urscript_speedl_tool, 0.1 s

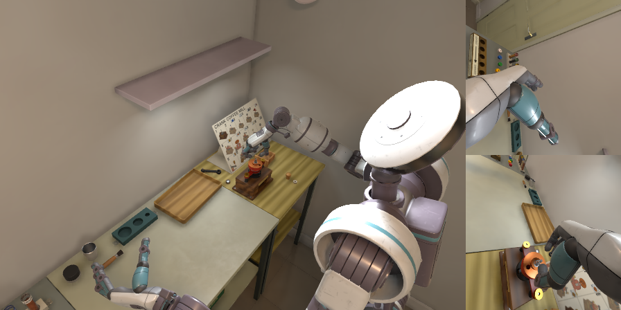R 158 1005 1231, 0 100 5, -98 1 -21, 22, tips 24 28 133, 25 88 135, 8 54 93. L -266 749 476, -40 -11 91, 87 -36 34, 119, tips 21 14 152, 30 -130 154, 6 -130 154. Base. Camera 2001, 3 63 78, 100 -4 0

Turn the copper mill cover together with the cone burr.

speedl(in_tool([-0.004, -0.002, 0.075, 0.00, 0.13, 0.19]), a=5) # right
rq_move(198) # right
set_thumb([0.000, 0.000, 0.000]) # right
set_index([0.000, 0.000, 0.000]) # right
set_middle([0.000, 0.000, 0.000]) # right
speedl(in_tool([0.000, 0.000, 0.000, 0.00, 0.00, 0.00]), a=5) # left
rq_move(0) # left
set_thumb([0.000, 0.000, 0.000]) # left
set_index([0.000, 0.000, 0.000]) # left
set_middle([0.000, 0.000, 0.000]) # left
set_base([0.000, 0.000, 0.00])
